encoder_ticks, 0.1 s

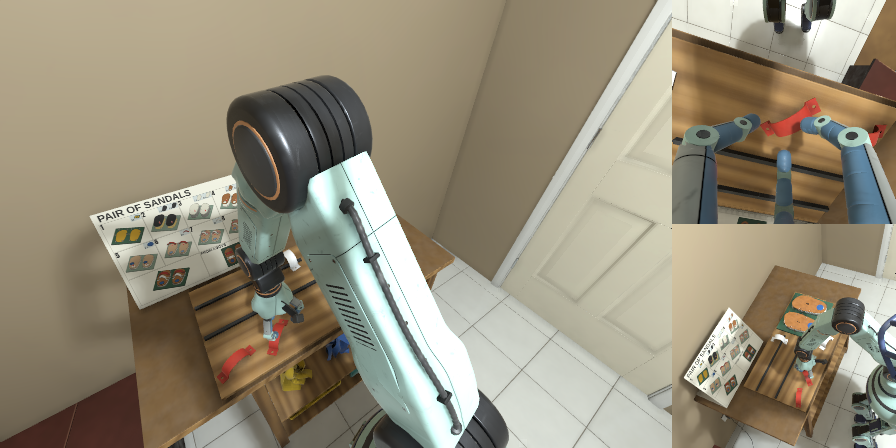R joints 9 23 125 2 25 -69, 368 -66 79, -1 -1 -100, 53 84 -1, 49, tips 0 -39 147, 26 15 147, -25 15 147. Torso joints 278. Base. Camera 23 143 737, 46 -61 -65, -80 -60 0
2156,2305,3471,2071,2334,1265,49,0,-39,147,26,15,147,-25,15,147,278,0,0,2048

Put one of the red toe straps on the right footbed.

2128,2313,3476,2061,2320,1306,37,0,-26,147,23,13,147,-22,13,147,278,0,0,2048
